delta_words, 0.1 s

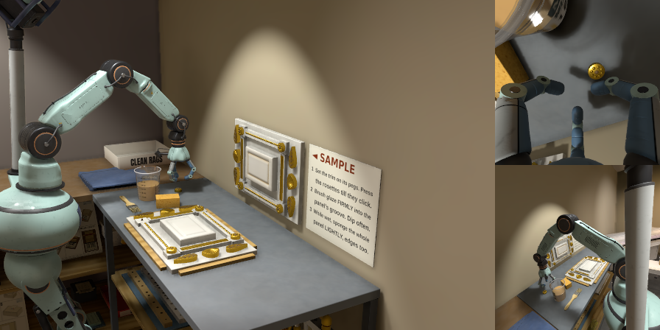R -290 687 2163, 1 100 -1, 49 1 87, 42, tips 0 -29 133, 25 15 133, -25 15 133. Base. Camera 755, 0 27 96, 100 -1 0

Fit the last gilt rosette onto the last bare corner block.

R left 11 down 10 away 28 cw 1 open 1t500499500i500500500m500500500 B500500500
